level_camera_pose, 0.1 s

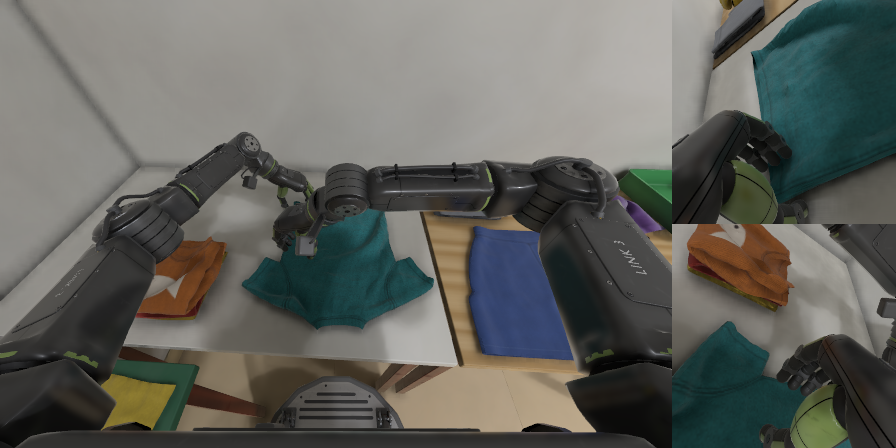R -85 425 299, 0 100 0, -91 0 41, 45, tips 15 17 124, 21 77 125, 4 77 125, -13 77 122, -28 80 109. L -118 500 514, 1 100 0, -99 1 -12, 45, tips 15 -17 124, 21 -77 126, 4 -77 126, -13 -77 122, -28 -80 109. Base. Camera 1296, 0 75 66, 100 0 0
R479606325500600500409500541045t500500500i500500500m500500500r500500500l500500500 L471625379501600500401501488045t500500500i500500500m500500500r500500500l500500500 B500500500

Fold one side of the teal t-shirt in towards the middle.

R471608323499600500407499538045 L470626379501600500401501488045i500499500m500501500r500501500l501501500
